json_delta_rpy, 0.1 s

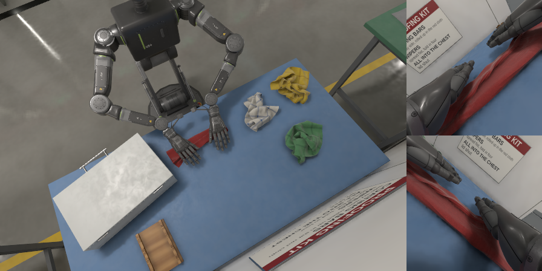R 641 -105 831, 39 12 -91, 88 24 41, 29, tips 53 104 75, 26 144 97, 4 153 102, -18 145 97, -40 123 85. L 640 61 829, 39 -12 -91, -89 22 -41, 30, tips 55 -104 74, 27 -144 96, 5 -153 102, -17 -144 97, -40 -123 86. Base. Camera 1054 -152 2019, -36 12 -92, 46 88 -6

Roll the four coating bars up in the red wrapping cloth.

{"right": {"position": {"x": -12.2, "y": -0.1, "z": 4.2}}, "left": {"position": {"x": -13.2, "y": 0.3, "z": 4.2}}}
